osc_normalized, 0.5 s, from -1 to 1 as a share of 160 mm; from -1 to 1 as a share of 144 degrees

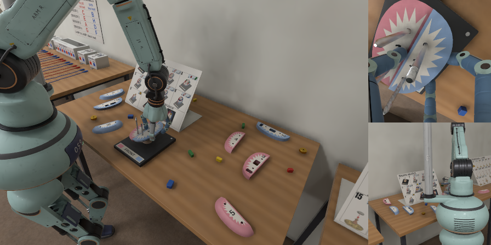R 379 49 78, -8 10 -99, 71 -69 -13, 59, tips 0 -46 147, 28 19 146, -27 18 145. Base. Camera 388 -611 598, 14 80 -58, 99 -14 4

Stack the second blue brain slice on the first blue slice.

[-0.001, 0.005, 0.302, 0.000, 0.000, 0.000, -0.21, 0.000, -0.018, 0.001, 0.088, 0.043, 0.007, -0.091, 0.047, 0.007, 0.000, 0.000, 0.000]
